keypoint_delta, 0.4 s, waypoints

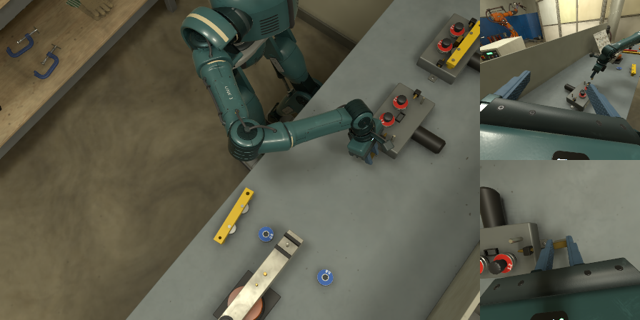R 237 1350 523, 28 94 -19, -56 0 -83, 25. L 435 1063 958, 8 16 -98, -94 34 -3, 110. Base. Camera 1438, -10 93 36, 99 11 0

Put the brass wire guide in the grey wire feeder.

R591446621484500472509500515 L500500500
